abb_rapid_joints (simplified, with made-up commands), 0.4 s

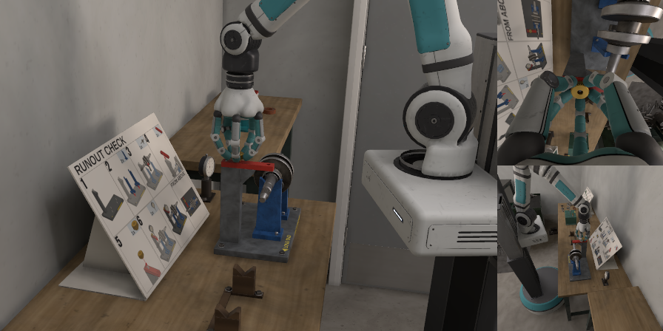R joints 31 8 124 0 48 -147, 418 -214 234, 0 0 -100, -44 90 0, 26, tips 0 -21 146, 20 -7 147, 12 17 147, -12 17 146, -20 -6 147. Torso joints 699. Base. Camera 515 1033 657, -9 -94 -34, -100 9 3
MoveAbsJ [31.1,8.4,123.9,0.4,47.6,-147.3], v10, fine, tool0;
g_MoveTo 26.2;
Set_thumb [0.0,-21.4,146.5];
Set_index [20.4,-6.6,146.9];
Set_middle [12.5,17.1,146.7];
Set_ring [-12.2,16.8,146.4];
Set_little [-20.0,-5.9,147.3];
Set_torso [698.7];
Set_base [0.0,0.0,0.0];

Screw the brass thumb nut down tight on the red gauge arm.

MoveAbsJ [30.9,8.7,123.6,0.0,47.9,-98.9], v10, fine, tool0;
g_MoveTo 8.0;
Set_thumb [0.0,-10.9,140.9];
Set_index [3.9,-1.2,137.2];
Set_middle [2.9,3.9,137.7];
Set_ring [-2.9,3.8,137.5];
Set_little [-2.9,-1.3,137.1];
